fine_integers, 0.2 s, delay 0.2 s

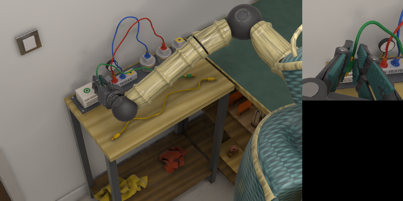R 714 420 146, 92 21 -32, 11 -95 -30, 12. Camera -449 558 1389, 62 -18 -76, -31 -95 -2
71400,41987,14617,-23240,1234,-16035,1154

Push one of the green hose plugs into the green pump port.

72660,43077,13547,-21453,-2366,-17667,38
